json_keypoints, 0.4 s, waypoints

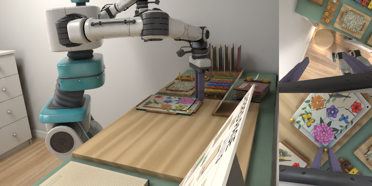R 537 -166 841, 0 0 -100, -4 100 0, 21. L 370 329 1054, 0 0 -100, 0 -100 0, 128. Base. Camera 208 -1203 1203, 7 95 -30, 99 -9 -7
{"right": {"points": [537.3, -166.4, 961.3, 538.1, -186.8, 841.3, 536.3, -146.2, 841.3]}, "left": {"points": [369.7, 328.7, 1173.6, 369.8, 254.6, 1053.7, 369.8, 402.6, 1053.6]}, "base": [0.0, 0.0, 0.000]}

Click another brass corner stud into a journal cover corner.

{"right": {"points": [536.8, -166.6, 974.1, 537.6, -186.9, 854.1, 535.8, -146.3, 854.1]}, "left": {"points": [369.8, 328.6, 1173.7, 369.9, 254.5, 1053.7, 369.9, 402.5, 1053.6]}, "base": [0.1, 0.1, 0.000]}
